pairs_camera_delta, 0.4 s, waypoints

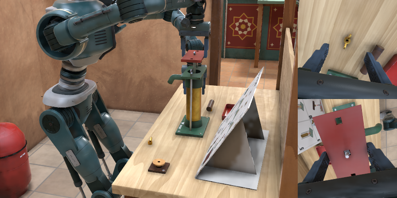R 175 -173 1435, 3 93 37, -95 -8 29, 74. L 206 -35 1710, 4 93 37, 99 1 -13, 71. Base. Camera 681, -3 -93 -37

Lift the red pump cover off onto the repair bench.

R: position x=-9 y=-59 z=-46 rotation rx=+0.0 ry=+0.0 rz=+0.0 grip=-11 | L: position x=-7 y=-101 z=-72 rotation rx=-0.1 ry=+3.6 rz=+1.8 grip=+23 | base forward=+0 left=+0 turn_left=+0.0
